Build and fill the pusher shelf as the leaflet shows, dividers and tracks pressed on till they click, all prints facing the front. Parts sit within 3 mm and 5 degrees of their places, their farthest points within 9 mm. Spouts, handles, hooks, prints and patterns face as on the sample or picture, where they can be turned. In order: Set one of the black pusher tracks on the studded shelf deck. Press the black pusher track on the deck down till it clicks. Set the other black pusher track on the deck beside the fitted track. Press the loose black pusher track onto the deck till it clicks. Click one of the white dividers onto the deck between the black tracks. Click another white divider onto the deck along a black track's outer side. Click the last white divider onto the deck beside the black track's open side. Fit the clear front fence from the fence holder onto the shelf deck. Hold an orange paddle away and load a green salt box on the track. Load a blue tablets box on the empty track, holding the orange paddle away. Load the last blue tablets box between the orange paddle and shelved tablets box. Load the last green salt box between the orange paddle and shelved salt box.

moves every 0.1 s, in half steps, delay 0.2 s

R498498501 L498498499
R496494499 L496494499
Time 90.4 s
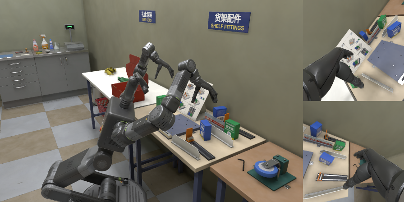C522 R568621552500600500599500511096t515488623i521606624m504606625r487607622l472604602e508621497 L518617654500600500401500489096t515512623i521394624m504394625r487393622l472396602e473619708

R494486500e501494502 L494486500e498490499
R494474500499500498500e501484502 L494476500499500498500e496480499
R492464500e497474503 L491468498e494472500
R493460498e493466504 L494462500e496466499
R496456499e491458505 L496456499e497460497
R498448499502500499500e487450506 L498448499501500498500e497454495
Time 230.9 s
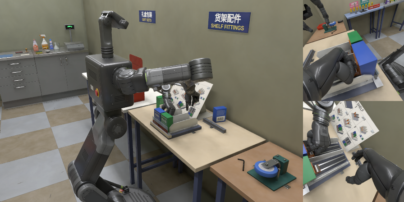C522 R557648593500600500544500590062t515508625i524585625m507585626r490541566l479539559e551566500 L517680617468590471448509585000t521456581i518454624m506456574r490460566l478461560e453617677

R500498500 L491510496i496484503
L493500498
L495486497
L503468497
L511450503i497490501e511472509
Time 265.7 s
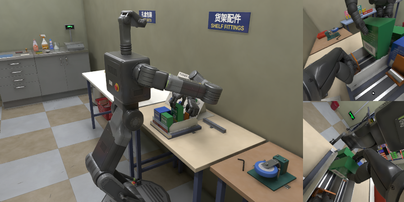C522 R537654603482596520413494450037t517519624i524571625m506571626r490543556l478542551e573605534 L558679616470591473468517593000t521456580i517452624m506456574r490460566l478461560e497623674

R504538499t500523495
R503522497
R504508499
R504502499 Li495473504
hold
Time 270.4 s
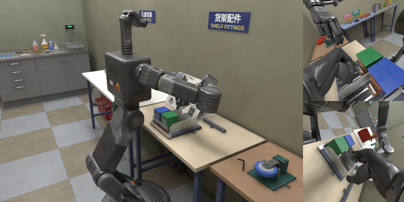C522 R559643584513596524424494565056t515511624i524582625m506582625r490540566l479539559e557593485 L538657612470592474468516593000t521456580i517452625m506456574r490460566l478461560e485614693

L489474520
L494488508
L497494503
R498498501
hold
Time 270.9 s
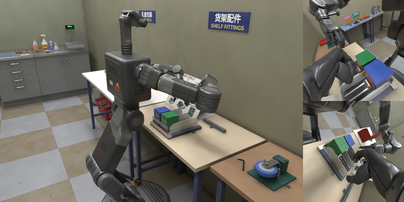C522 R559643584513596524424494565056t515511624i524582625m506582625r490540566l479539559e557593484 L534647619470592474468516593000t521456580i517452625m506456574r490460566l478461560e480609699

hold
hold
hold
R494498502
R490498503
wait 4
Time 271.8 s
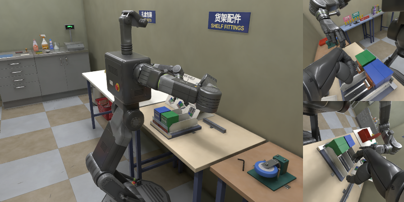C522 R558643584513596524424494565056t515511624i524582625m506582625r490540566l479539559e557593485 L535647619470592474468516593000t521456580i517452625m506456574r490460566l478461560e480609699

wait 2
Lt500500502i500497501m500500501
Lt499501516i499484503m500499510
Lt497518538i501462504m499490532
Lt495546541i503454501m499461547l501500499
Lt496551525i505463497m501441538
Li506482497m502449517
Lt499517497i504489497
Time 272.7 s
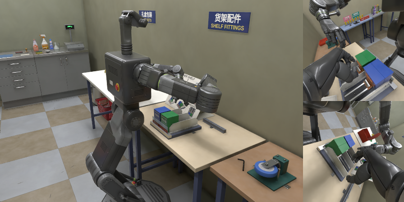C522 R558643584513596524424494565056t515511624i524582625m506582625r490540566l479539559e557593485 L535647619470592474468516593027t518473618i518416629m505445608r490460566l478461560e480609699

Lt499507498m500491499
Lt499504499
Lt500502500m500499500
hold
hold
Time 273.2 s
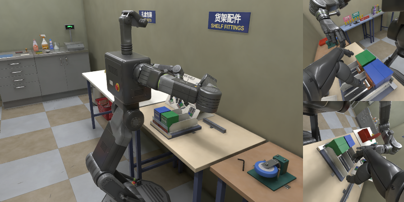C522 R558643584513596524424494565056t515511624i524582625m506582625r490540566l479539559e557593485 L534647619470592474468516593096t515511623i524395625m506394625r490460566l478461559e480609699

hold
hold
hold
hold
hold
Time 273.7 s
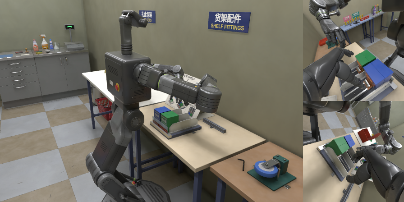C522 R558643584513596524424494565056t515511624i524582625m506582625r490540566l479539559e557593485 L535647619470592474468516593096t515512623i524395624m506394625r490460566l478461559e480609699

hold
hold
hold
hold
hold
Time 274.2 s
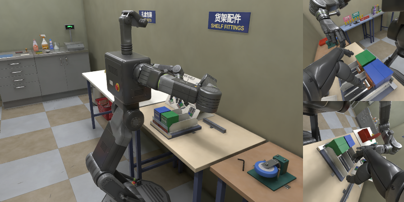C522 R558643584513596524424494565056t515511624i524582625m506582625r490540566l479539559e557593485 L535647619470592474468516593096t515512623i524395624m506394625r490460566l478461559e480609699

done
